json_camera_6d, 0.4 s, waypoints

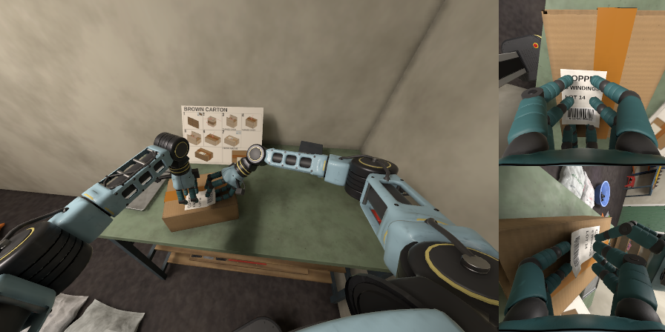R -133 97 622, -75 60 28, -60 -45 -66, 30, tips 19 -23 131, 19 23 131, -19 23 131, -19 -23 131. L -211 108 612, 0 73 68, -22 -67 71, 23, tips 19 19 131, 19 -20 132, -19 -20 132, -19 20 131. Base. Head -23 43. Camera 633, 0 -73 -68
{"right": {"position": [-0.133, 0.097, 0.622], "rotation": [0.265, 0.661, -0.702, -0.604, -0.454, -0.655], "gripper": 0.030, "thumb": [0.019, -0.023, 0.131], "index": [0.019, 0.023, 0.131], "middle": [-0.019, 0.023, 0.131], "ring": [-0.019, -0.023, 0.131]}, "left": {"position": [-0.211, 0.108, 0.612], "rotation": [-0.976, 0.144, -0.161, -0.216, -0.665, 0.715], "gripper": 0.023, "thumb": [0.019, 0.019, 0.131], "index": [0.019, -0.020, 0.132], "middle": [-0.019, -0.020, 0.132], "ring": [-0.019, 0.020, 0.131]}, "base": [0.000, 0.000, 0.000], "head": [-0.409, 0.749]}

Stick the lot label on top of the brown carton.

{"right": {"position": [-0.134, 0.097, 0.622], "rotation": [0.265, 0.661, -0.702, -0.605, -0.453, -0.655], "gripper": 0.030, "thumb": [0.019, -0.023, 0.131], "index": [0.019, 0.023, 0.131], "middle": [-0.019, 0.023, 0.131], "ring": [-0.019, -0.023, 0.132]}, "left": {"position": [-0.209, 0.124, 0.626], "rotation": [-0.977, 0.145, -0.159, -0.215, -0.667, 0.713], "gripper": 0.023, "thumb": [0.019, 0.020, 0.132], "index": [0.019, -0.020, 0.131], "middle": [-0.019, -0.020, 0.131], "ring": [-0.019, 0.020, 0.131]}, "base": [-0.001, 0.000, 0.001], "head": [-0.409, 0.749]}
